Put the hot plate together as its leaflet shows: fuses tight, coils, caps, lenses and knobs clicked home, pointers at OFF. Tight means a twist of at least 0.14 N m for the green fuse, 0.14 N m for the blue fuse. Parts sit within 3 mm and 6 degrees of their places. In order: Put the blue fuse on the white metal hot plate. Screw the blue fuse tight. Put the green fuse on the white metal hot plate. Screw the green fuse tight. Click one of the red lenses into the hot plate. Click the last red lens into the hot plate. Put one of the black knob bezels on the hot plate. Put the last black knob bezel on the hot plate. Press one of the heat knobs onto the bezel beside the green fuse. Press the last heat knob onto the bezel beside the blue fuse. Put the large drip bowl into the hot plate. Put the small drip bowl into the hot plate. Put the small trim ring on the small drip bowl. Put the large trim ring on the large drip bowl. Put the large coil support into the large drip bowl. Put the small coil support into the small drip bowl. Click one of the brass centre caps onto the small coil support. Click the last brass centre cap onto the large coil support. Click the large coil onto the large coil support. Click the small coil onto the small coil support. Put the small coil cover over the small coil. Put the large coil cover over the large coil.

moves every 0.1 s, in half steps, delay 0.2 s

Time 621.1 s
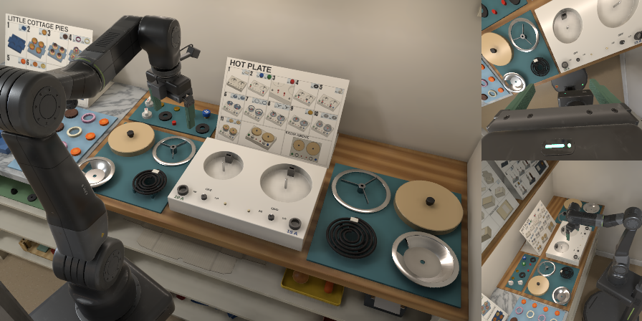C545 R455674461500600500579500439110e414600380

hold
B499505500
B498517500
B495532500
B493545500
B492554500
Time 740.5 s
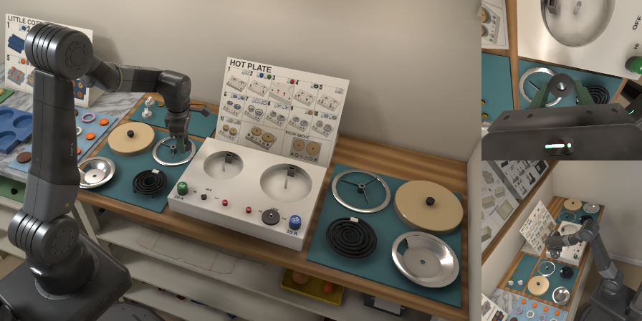C545 R455730487500600500492500400051e405611437

R539478400
R539480400
R539484400
R538496402
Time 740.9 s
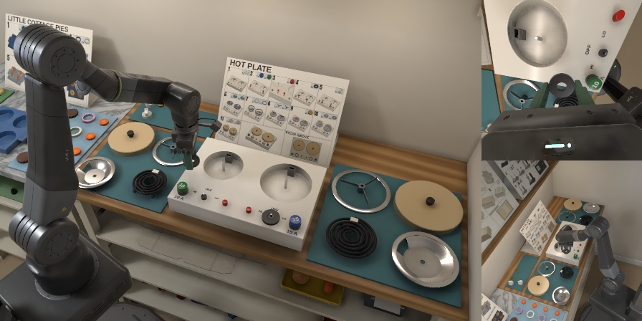C545 R463726466500600500492500400051e406607425

R535512410
R520532444
R507544480
R501532497
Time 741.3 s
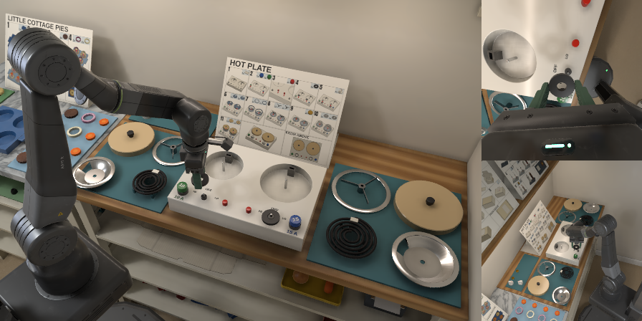C545 R470729448500600501492500400051e409607419

hold
hold
R498498501
hold
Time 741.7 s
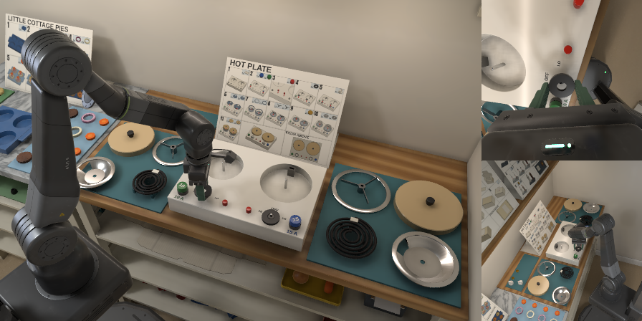C545 R470733448500600500492500400051e412608421

hold
R498500501
R497500503
hold
hold
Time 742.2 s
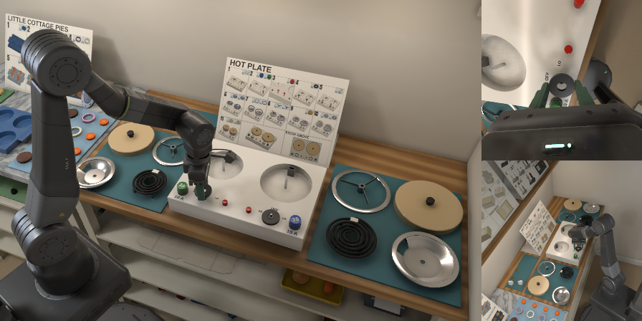C545 R470733449500600500492500400051e412608421

hold
R498514496
R498530496
R499532498
R497522499
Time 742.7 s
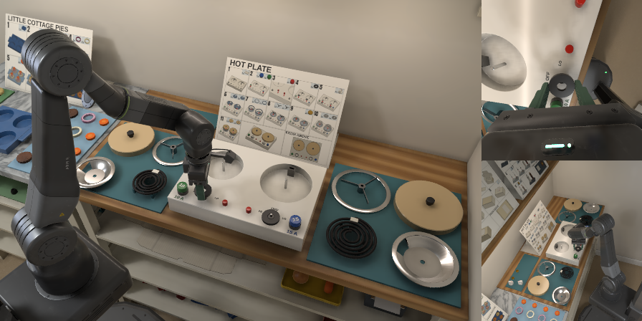C545 R470736448500600500492500400051e413609423

R497514499
R497508499
R497504499
hold
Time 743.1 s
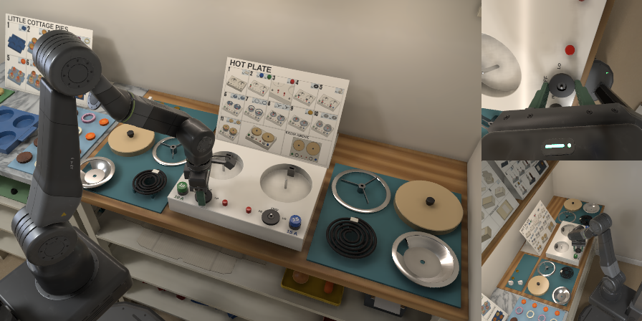C545 R470740448500600500492500400051e416610424

hold
hold
hold
R497498499500500500514
R497498499500500500509
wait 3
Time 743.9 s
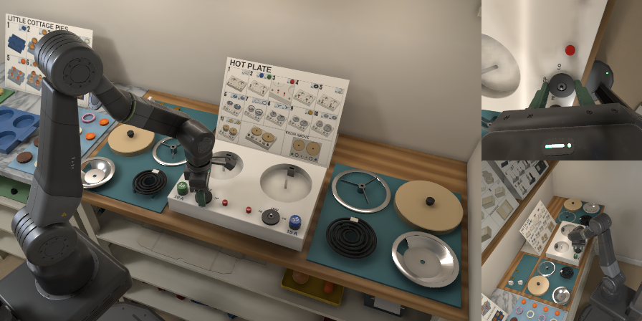C545 R470740448500600500492500400052e416610424

hold
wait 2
R495466509
R486438523500496500467
R469442552500484500500
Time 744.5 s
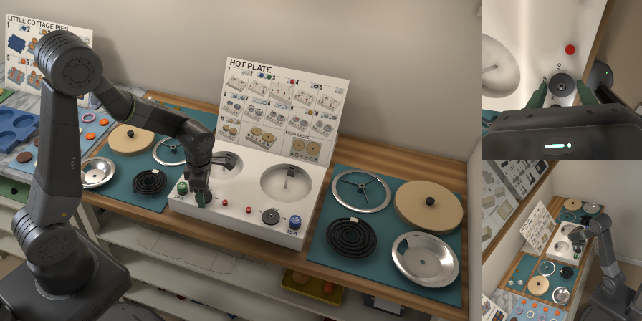C545 R470736450500600500492500400060e414609423

R455468579500472500500
R446488596500460500500
R445500598501452502500
R444506596501450502500
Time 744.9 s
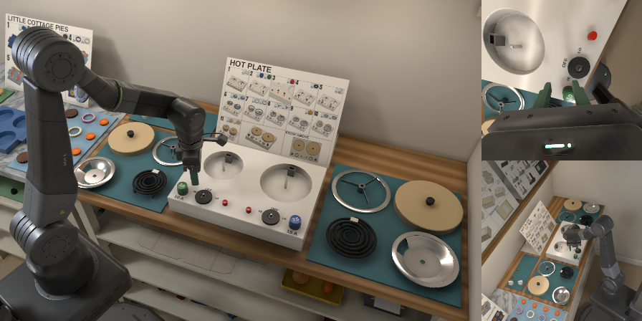C545 R461730464501600499511499401027e406607425

R444508596502450499500
R445506598502450499500
R447506597501450502500
R446506596501450502500
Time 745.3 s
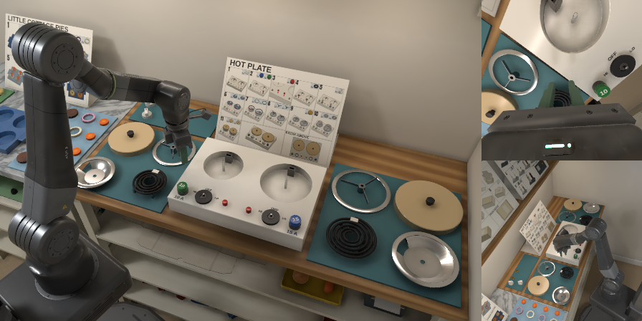C545 R450731485501600500546499411027e403610435

R446506596503450501500
R444506596502450499500
R446506596500450500500
R446506596501450502500
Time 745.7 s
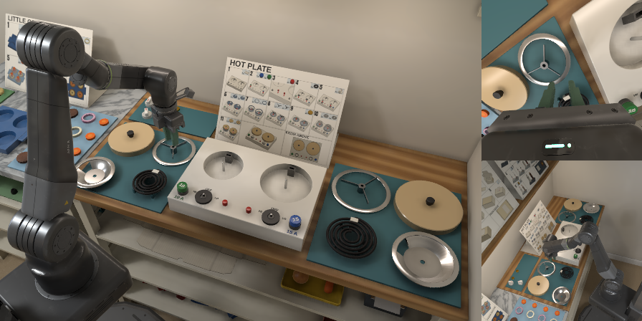C545 R438732506501600500575499434027e399615446

R447506597501450502500
R446506596502450499500
R446504596502450499500
R446504596501450502500
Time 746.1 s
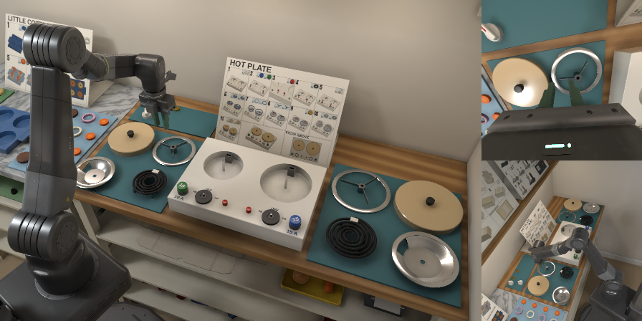C545 R427734527500600499594499466027e395622459

R446506596501450502500
R448506595502452499500
R448508595502456499500
R450520590501468502500
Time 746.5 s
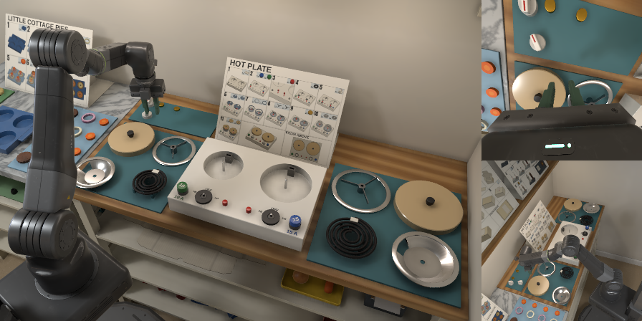C545 R414736551501600499600499507027e390632471

R456534578501482502500
R474546547
R490548517502498499500
R500530500
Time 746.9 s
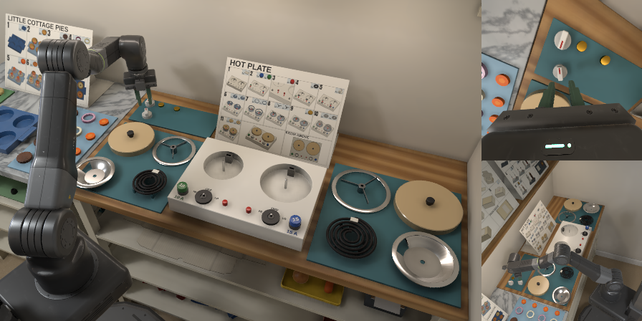C545 R407743565500600499598500519027e386645483

hold
hold
hold
hold
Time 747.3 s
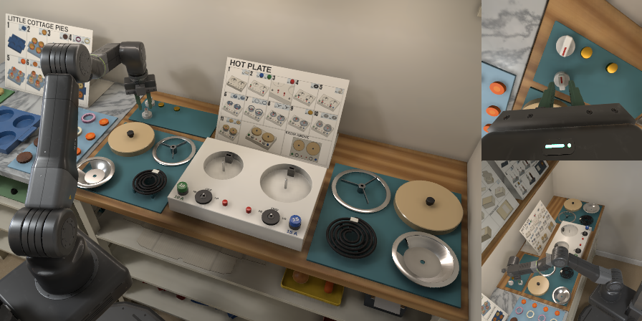C545 R407747565500600500598500519027e385647484

hold
R500498496
R502496495
R502496495
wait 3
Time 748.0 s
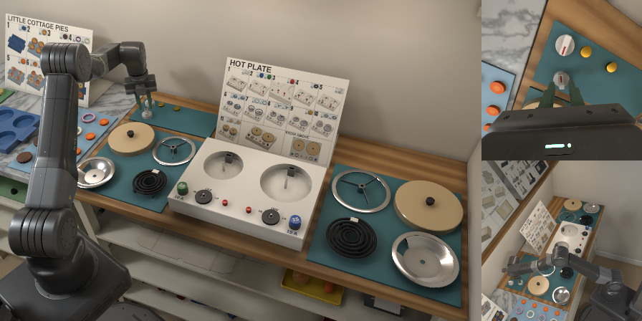C545 R407746565500600500598500519027e386647484

R499516498500502500500
R498532496
R498530496500502500500
R499516498
hold
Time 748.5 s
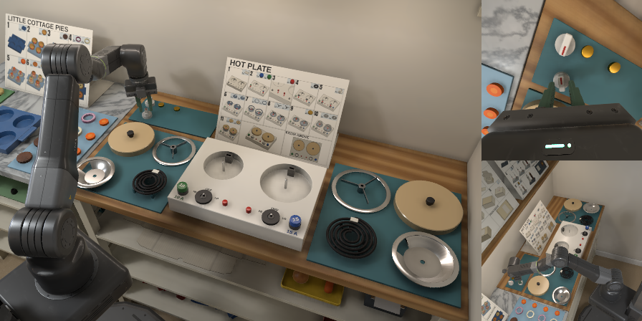C545 R407751565500600499598500518027e386649485

hold
R501498497500500500473
hold
hold
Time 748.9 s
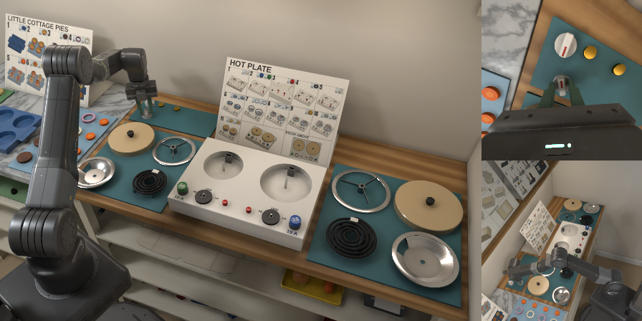C545 R406752565500600499598500518026e386650486

hold
hold
hold
R499482498
R499464498
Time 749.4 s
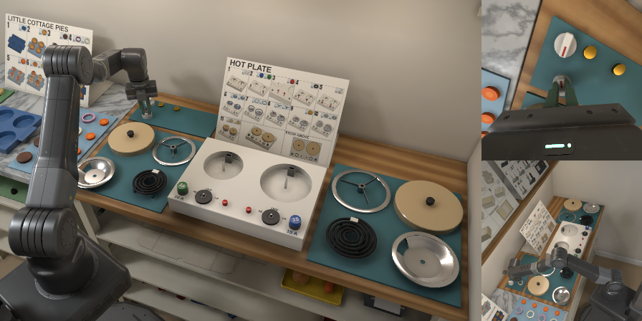C545 R407752565500600499598500518012e386650486

R500446496
R500442496
R501460497
hold
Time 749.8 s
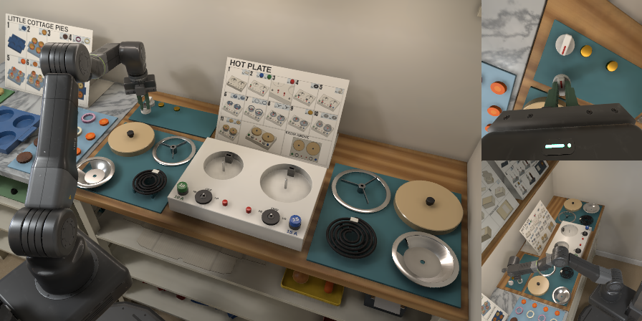C545 R406742564500600500598500518012e385645483

hold
hold
R517492467503502501500
R533486437
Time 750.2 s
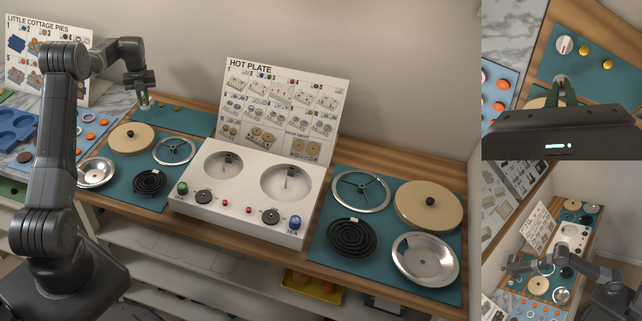C545 R407742565500600499598500518012e385645483

R545480415500506500500
R549480409498510501500
R550480406500514500500
R552480405500514500500
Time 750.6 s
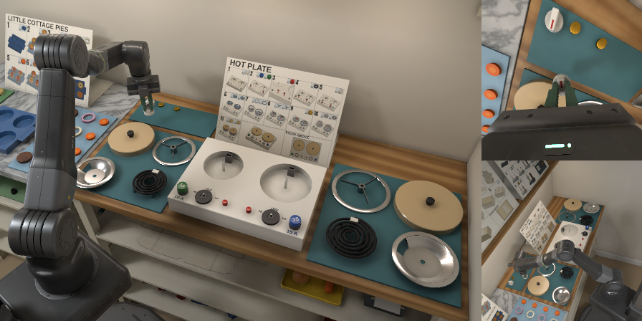C545 R415739549500600500599500513012e390633472

R551480403499514498500
R552482405497514499500
R550482406498514501500
R550482406500514500500
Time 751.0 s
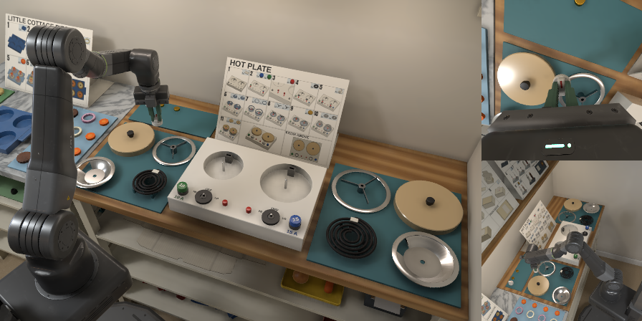C545 R426735529500600500600500503012e394623460

R551480403500514500500
R551480403500514500500
R550480406499516498500
R550480406499516498500
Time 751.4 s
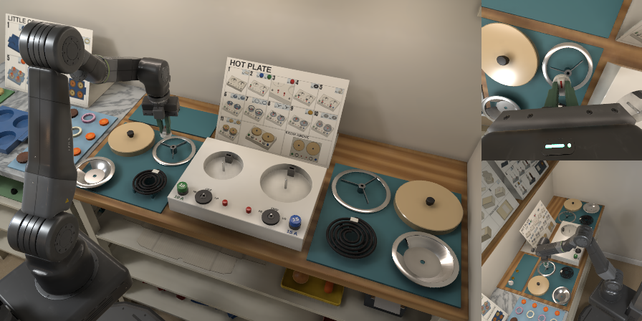C545 R438731507500600501600500491012e398615447

R550482406498514501500
R550482406498514501500
R550482406499514498500
R550480406499514498500
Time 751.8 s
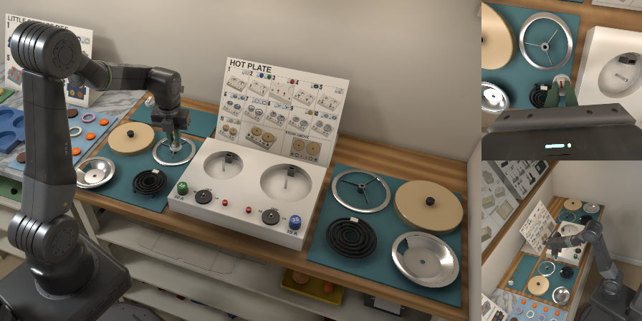C545 R449727487500600500598500480012e401610435

R550480406498514501500
R550482406498514501500
R550482406499514498500
R550484406499514498500
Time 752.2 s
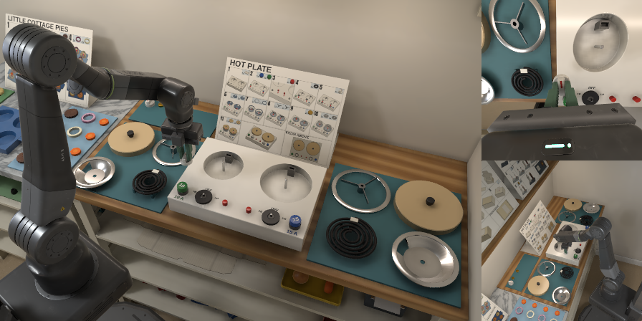C545 R459724469499600500596501471012e403606424

R547498409
R543516420499504498500
R528534452
R509544481498502501500
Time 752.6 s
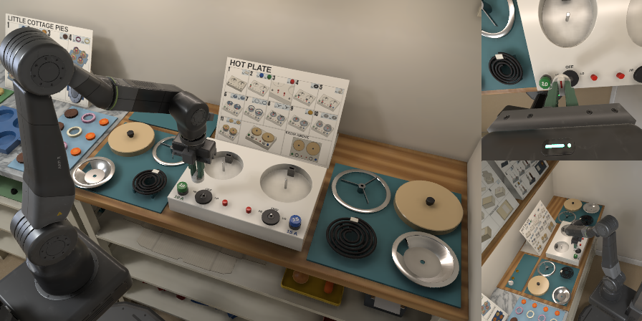C545 R469723450500600501593500465012e406605417

R499530498
R498512501
hold
hold
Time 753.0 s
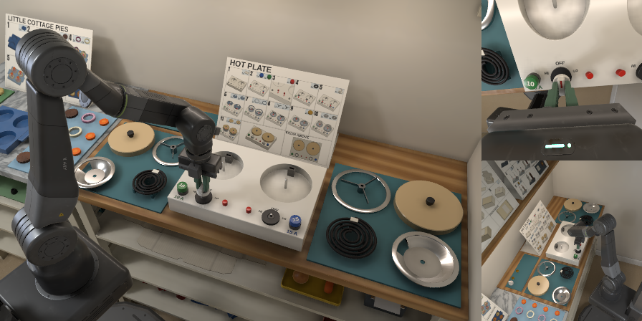C545 R470730448500600500593500464012e410607419

hold
hold
R498498501
R496500502
R496500502
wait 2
